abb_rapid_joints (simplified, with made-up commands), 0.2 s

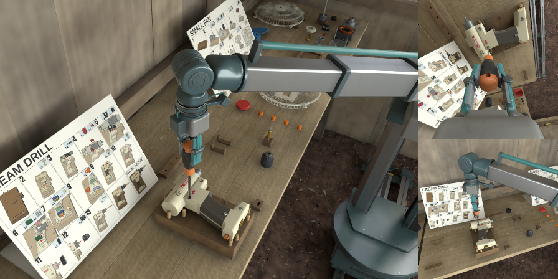R joints 41 103 242 242 0 -103 162, 748 -600 256, 0 0 -100, 39 92 0, 31. Torso joints 607. Base. Camera 1345 -275 920, -67 -31 -67, -46 89 5
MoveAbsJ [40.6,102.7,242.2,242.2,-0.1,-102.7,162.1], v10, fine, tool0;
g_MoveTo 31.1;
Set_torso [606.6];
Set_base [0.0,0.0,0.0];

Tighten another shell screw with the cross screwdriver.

MoveAbsJ [40.6,102.6,241.7,241.7,-0.3,-102.4,167.7], v10, fine, tool0;
g_MoveTo 22.5;
Set_base [0.1,0.0,0.0];
